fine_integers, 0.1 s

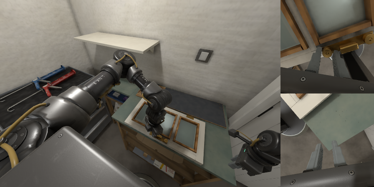R 405 -280 111, 0 0 -100, 92 -39 0, 22. L 386 101 48, 0 0 -100, -56 -83 0, 25. Base. Head 29 43. Camera 123 40 621, 64 35 -68, 48 -88 0
40486,-27975,11128,26211,17293,22,2176,38646,10108,4846,-30003,9190,-18,2548,0,0,0,5003,7499

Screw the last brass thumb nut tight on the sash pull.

40482,-27957,11130,26209,17293,24,2176,38629,10117,4850,-30004,9185,-19,1548,0,0,6,5001,7499
